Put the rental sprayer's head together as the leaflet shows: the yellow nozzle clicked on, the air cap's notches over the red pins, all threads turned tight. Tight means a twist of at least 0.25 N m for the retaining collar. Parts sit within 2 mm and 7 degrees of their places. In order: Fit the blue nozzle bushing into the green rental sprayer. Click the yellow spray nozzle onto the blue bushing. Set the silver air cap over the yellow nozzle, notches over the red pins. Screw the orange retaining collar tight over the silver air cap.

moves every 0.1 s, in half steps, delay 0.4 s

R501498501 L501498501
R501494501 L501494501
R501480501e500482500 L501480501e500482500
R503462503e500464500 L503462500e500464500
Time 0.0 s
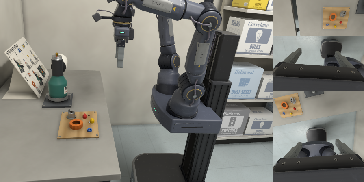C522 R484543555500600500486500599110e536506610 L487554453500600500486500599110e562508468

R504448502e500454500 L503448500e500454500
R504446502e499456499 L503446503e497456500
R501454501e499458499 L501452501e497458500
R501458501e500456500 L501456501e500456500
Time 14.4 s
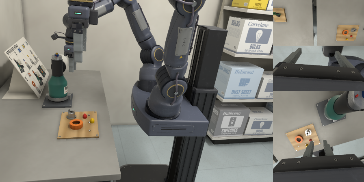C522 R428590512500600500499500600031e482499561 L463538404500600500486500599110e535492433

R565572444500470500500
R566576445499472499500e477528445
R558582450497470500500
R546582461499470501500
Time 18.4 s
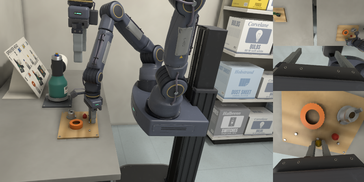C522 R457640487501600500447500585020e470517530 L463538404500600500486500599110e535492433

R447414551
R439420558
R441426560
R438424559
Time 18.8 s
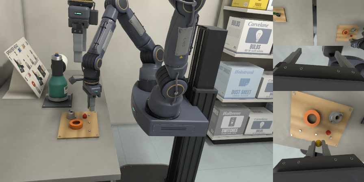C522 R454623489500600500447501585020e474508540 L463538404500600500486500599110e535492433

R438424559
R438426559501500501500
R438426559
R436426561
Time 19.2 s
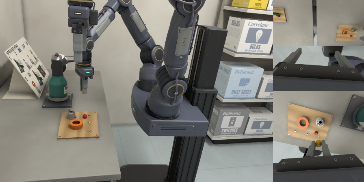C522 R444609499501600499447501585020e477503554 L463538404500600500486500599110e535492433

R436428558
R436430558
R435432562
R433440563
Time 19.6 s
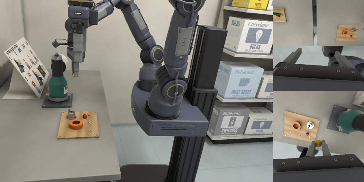C522 R429591512500600500447500585020e479501564 L463538404500600500486500599110e535492433

R429454567
R429470567
R444488554
R461498538
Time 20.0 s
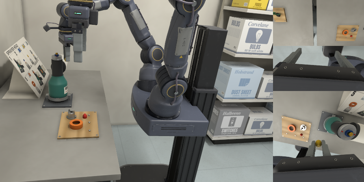C522 R415577524500600500447500585020e478501568 L463538404500600500486500599110e535492433

R482502519
hold
hold
hold
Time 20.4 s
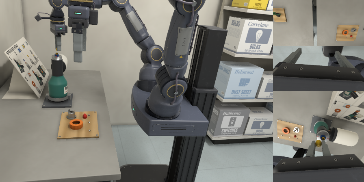C522 R401570537501600500447501585020e472506570 L463538404500600500486500599110e535492433

hold
hold
R503500500
hold
R503498500
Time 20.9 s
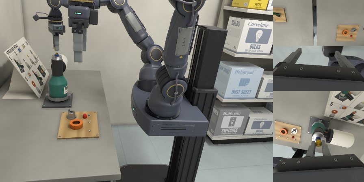C522 R399570539500600500447500585020e471507570 L463538404500600500486500599110e535492433

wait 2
R503508500
R503518500
R504522502
R501520501
R501520501
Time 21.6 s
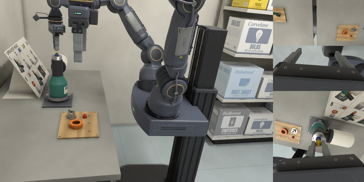C522 R399570539500600500447500585020e471507570 L463538404500600500486500599110e535492433

R501524501
R501532501
R503536500
R503534500
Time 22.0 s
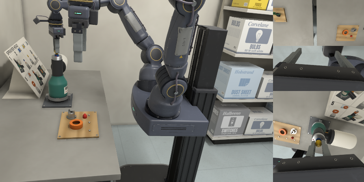C522 R399574539500600500447500585020e471507570 L463538404500600500486500599110e535492433

hold
hold
hold
R503518500
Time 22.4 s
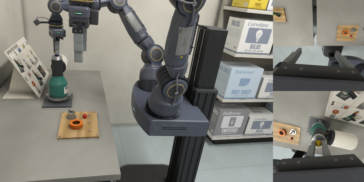C522 R399576539499600500447500585020e470507570 L463538404500600500486500599110e535492433

R503510500
R503502500
R503496500
R503494500
hold
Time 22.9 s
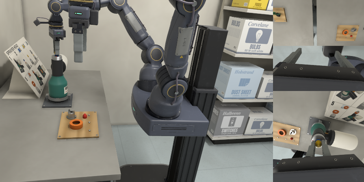C522 R399576539499600500447500585020e470507570 L463538404500600500486500599110e535492433

hold
R503494500500500500512
hold
hold
hold
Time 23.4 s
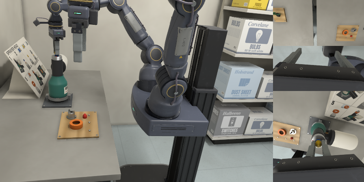C522 R399576539500600500447500585020e470507570 L463538404500600500486500599110e535492433

hold
hold
hold
hold
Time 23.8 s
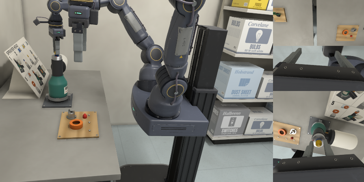C522 R399575538500600500447500585032e470507570 L463538404500600500486500599110e535492433

R503500503
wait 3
R501480501499504501500
R503460500499508501500
R510446488500512500500
R521454473500516500503
R536480454500522500500
R545514440500524500505
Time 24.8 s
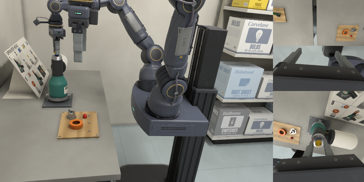C522 R399575539500600500448500585032e471507570 L463538404500600500486500599110e535492433

R548548434500524500500e508494485
R547568436500522500500
R545580440499520499500
R545586440499518499504
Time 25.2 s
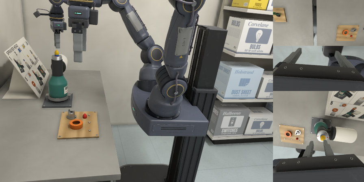C522 R403566533500600500458500591032e474504568 L463538404500600500486500599110e535492433

R542590443500520500500
R541590444500520500500
R539586445499520501500
R541588447499522501504
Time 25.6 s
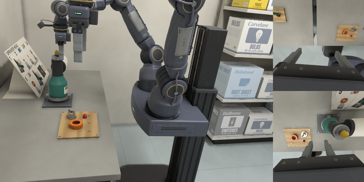C522 R412579520500600500473500596037e475503564 L463538404500600500486500599110e535493433

R541590447500522500500
R539590448500520500500
R535592455499518501500
R526588466499520501500
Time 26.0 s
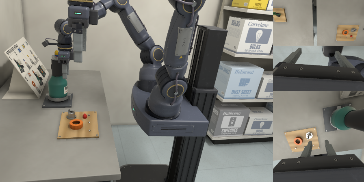C522 R420598508500600500487500599041e473506556 L463538404500600500486500599110e535493433

R518574478499518499500
R508550490499514499500
R504526499
R501508501499502501500
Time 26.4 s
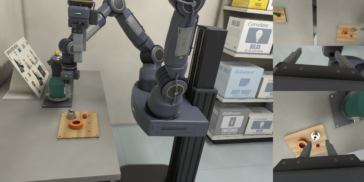C522 R428617497500600500502500600045e469511545 L463538404500600500486500599110e535493433

hold
hold
hold
hold
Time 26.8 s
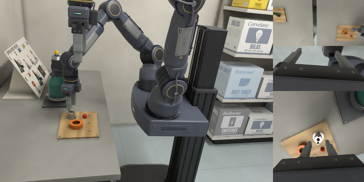C522 R430628494501600500512500599045e466516538 L463538404500600500486500599110e535493433

R501496501
hold
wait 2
R501514501
R501532501
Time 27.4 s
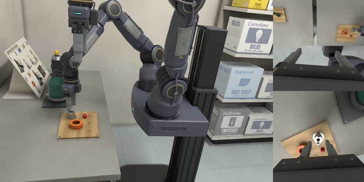C522 R430629494500600500512500599045e466516539 L463538404500600500486500599110e535493433

R501544501
R501544501
R501536501
R501522501
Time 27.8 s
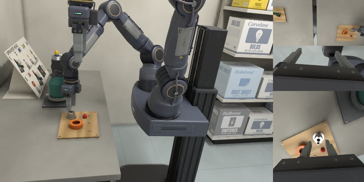C522 R430630494500600500512500599045e466516538 L463538404500600500486500599110e535493433

R501508501
hold
R503500503
R501500501501500501481
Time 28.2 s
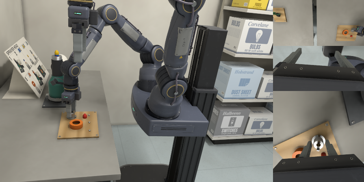C522 R430638494500600500512500599045e463521535 L463538404500600500486500599110e535493433

hold
R501498501500500500500
hold
hold
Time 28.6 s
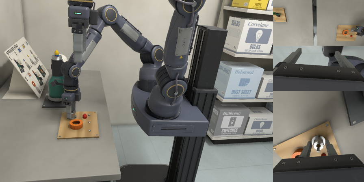C522 R430639494500600500512500599045e463522535 L463538404500600500486500599110e535493433

hold
hold
R501500501500500500493
R501500501500500500504
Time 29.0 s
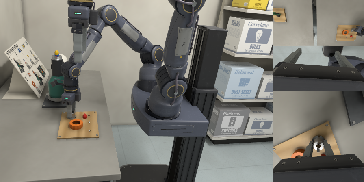C522 R430639494500600500512500599032e463522534 L463538404500600500486500599110e535493433

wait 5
R501480501500506500500
R501456501500512500500
R498426507500522500500
R494406514500530500500
R485394525500534500500
R479396536500532500500
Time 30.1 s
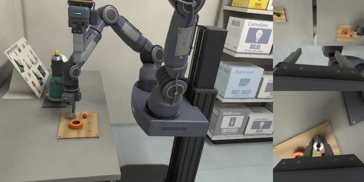C522 R430639494500600500513500599032e463522534 L463538404500600500486500599110e535493433

R471402545500532500500e523462549
R466404552500532500500
R465408554500532500500
R466406555500532500500
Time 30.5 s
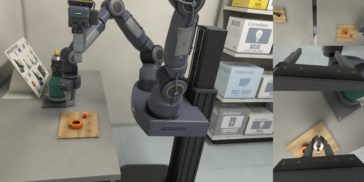C522 R428621496500600500532500595032e470512540 L463538404500600500486500599110e535493433

R465406556500534500500
R465406556500534500500
R463408558500532500500
R465412556500530500500
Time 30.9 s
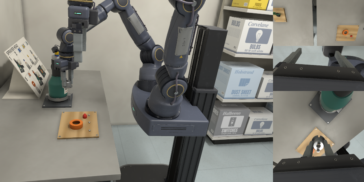C522 R421601506500600500552500585032e475505549 L463538404500600500486500599110e535492433

R460416560500530500500
R456422567500532500500
R454444571500534500500
R454464571501534501500
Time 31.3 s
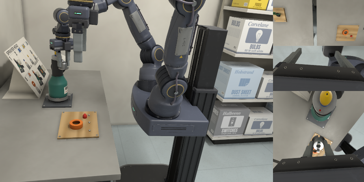C522 R414582517500600500571500571032e479501555 L463538404500600500486500599110e535492433

R465484556503526500500
R477496537500518500500
R489502521500510500500
hold
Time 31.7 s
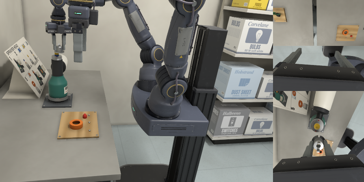C522 R405567530500600499585500552032e478501559 L463538404500600500486500599110e535492433

hold
hold
hold
hold
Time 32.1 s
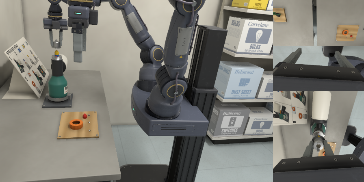C522 R399565539500600500592500540032e475504560 L463538404500600500486500599110e535492433

hold
R503500500
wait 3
R501510501
R503520500
R503530500
R501532501
R503534503
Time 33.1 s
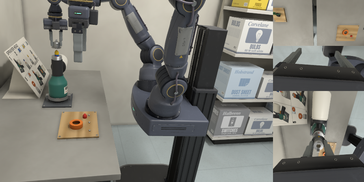C522 R399565539500600500592500540032e475504560 L463538404500600500486500599110e535492433

R503530503
R501520501
R501512501500500500512
hold
